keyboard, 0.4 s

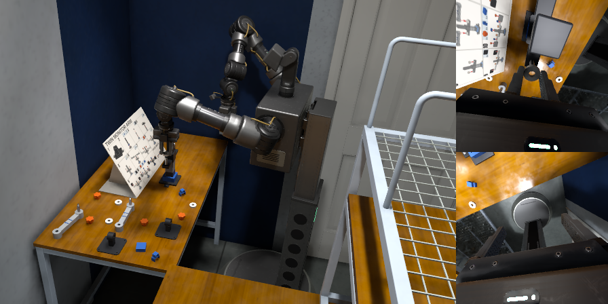R 57 930 1840, 0 100 0, 33 0 95, 110. L -213 1012 1700, 0 100 0, 99 0 -17, 31. Base. Camera 2013, 4 50 86, 100 -7 0

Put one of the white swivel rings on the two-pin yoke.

L> f8 x31
